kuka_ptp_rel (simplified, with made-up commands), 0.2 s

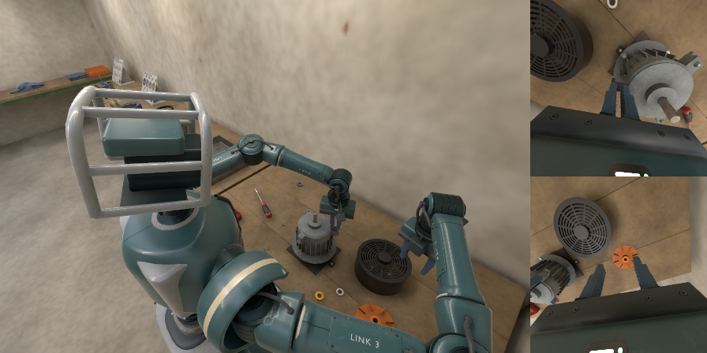R joints 89 63 -81 93 -89 98 -140, 476 -362 252, 0 1 -100, -16 -99 -1, 50. L joints 98 -9 -110 61 -72 75 95, 484 -104 177, 0 -1 -100, -48 88 -1, 9. Torso joints 441. Base. Camera -29 -423 869, 46 64 -61, 76 -64 -10

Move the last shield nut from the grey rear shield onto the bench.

L: PTP_REL {A1 1.01, A2 -0.42, A3 -1.71, A4 0.02, A5 1.87, A6 -1.05, A7 25.37}
L: GRIP(0.0)
